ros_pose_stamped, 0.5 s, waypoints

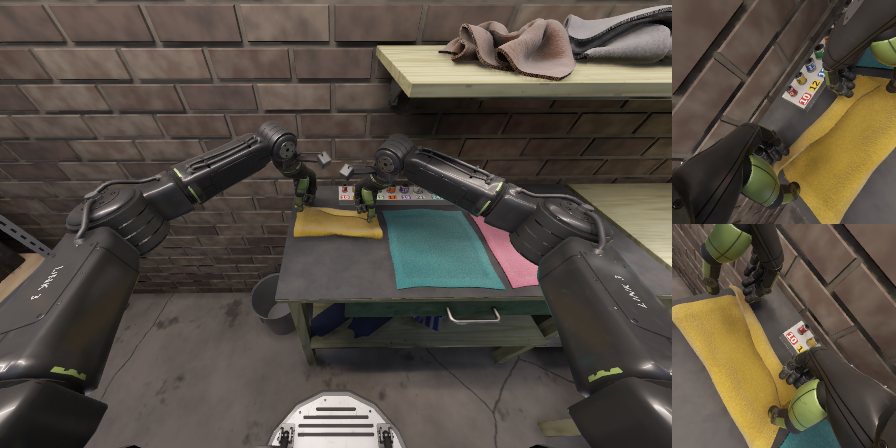R 585 -85 838, -21 -6 -98, 92 33 -22, 40, tips 15 19 124, 21 75 125, 4 75 125, -13 75 122, -28 76 109. L 614 90 854, -19 9 -98, -92 34 21, 40, tips 15 -19 125, 21 -74 125, 4 -74 126, -13 -75 122, -27 -77 109. Base. Head 0 45. Camera 105 0 1279, 70 0 -71, 0 -100 0
right_pose: {position: {x: 0.5848, y: -0.0855, z: 0.8375}, orientation: {x: -0.574, y: -0.812, z: 0.084, w: 0.068}}
right_gripper: {position: 0.0403}
right_thumb: {thumb_x: 0.0150, thumb_y: 0.0193, thumb_z: 0.1244}
right_index: {index_x: 0.0208, index_y: 0.0746, index_z: 0.1251}
right_middle: {middle_x: 0.0040, middle_y: 0.0746, middle_z: 0.1254}
right_ring: {ring_x: -0.0126, ring_y: 0.0749, ring_z: 0.1219}
right_little: {little_x: -0.0278, little_y: 0.0764, little_z: 0.1094}
left_pose: {position: {x: 0.6136, y: 0.0898, z: 0.8544}, orientation: {x: 0.567, y: -0.817, z: -0.090, w: 0.055}}
left_gripper: {position: 0.0403}
left_thumb: {thumb_x: 0.0150, thumb_y: -0.0189, thumb_z: 0.1247}
left_index: {index_x: 0.0210, index_y: -0.0740, index_z: 0.1252}
left_middle: {middle_x: 0.0039, middle_y: -0.0744, middle_z: 0.1256}
left_ring: {ring_x: -0.0127, ring_y: -0.0749, ring_z: 0.1218}
left_little: {little_x: -0.0274, little_y: -0.0765, little_z: 0.1094}
base: {forward: 0.0000, left: 0.0000, turn_left: 0.000}
head: {pan: -0.001, tilt: 0.786}

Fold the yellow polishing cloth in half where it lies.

right_pose: {position: {x: 0.5860, y: -0.0882, z: 0.8487}, orientation: {x: -0.594, y: -0.802, z: 0.049, w: 0.040}}
right_gripper: {position: 0.0272}
right_thumb: {thumb_x: 0.0155, thumb_y: 0.0269, thumb_z: 0.1239}
right_index: {index_x: 0.0208, index_y: 0.0672, index_z: 0.1252}
right_middle: {middle_x: 0.0040, middle_y: 0.0662, middle_z: 0.1254}
right_ring: {ring_x: -0.0126, ring_y: 0.0660, ring_z: 0.1219}
right_little: {little_x: -0.0279, little_y: 0.0690, little_z: 0.1094}
left_pose: {position: {x: 0.6095, y: 0.0941, z: 0.8543}, orientation: {x: 0.588, y: -0.806, z: -0.053, w: 0.030}}
left_gripper: {position: 0.0243}
left_thumb: {thumb_x: 0.0151, thumb_y: -0.0273, thumb_z: 0.1247}
left_index: {index_x: 0.0210, index_y: -0.0650, index_z: 0.1253}
left_middle: {middle_x: 0.0039, middle_y: -0.0651, middle_z: 0.1256}
left_ring: {ring_x: -0.0127, ring_y: -0.0665, ring_z: 0.1218}
left_little: {little_x: -0.0275, little_y: -0.0683, little_z: 0.1094}
base: {forward: 0.0001, left: -0.0001, turn_left: 0.000}
head: {pan: -0.003, tilt: 0.785}
